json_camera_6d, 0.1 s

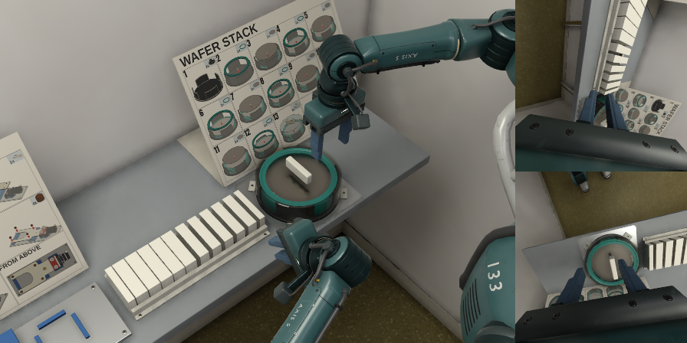R 140 -52 1203, 1 67 75, -79 47 -41, 60. L 39 137 1119, -44 1 90, -42 -89 -20, 18. Base. Camera 1920, -2 -67 -74
{"right": {"position": [0.140, -0.052, 1.203], "rotation": [0.618, 0.584, -0.527, -0.786, 0.465, -0.406], "gripper": 0.060}, "left": {"position": [0.039, 0.137, 1.119], "rotation": [-0.794, 0.461, -0.396, -0.417, -0.887, -0.197], "gripper": 0.018}, "base": [0.000, 0.000, 0.000]}

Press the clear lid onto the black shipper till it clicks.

{"right": {"position": [0.150, -0.052, 1.195], "rotation": [0.617, 0.580, -0.532, -0.787, 0.465, -0.405], "gripper": 0.060}, "left": {"position": [0.038, 0.137, 1.119], "rotation": [-0.794, 0.461, -0.397, -0.417, -0.887, -0.197], "gripper": 0.018}, "base": [0.000, 0.000, 0.000]}
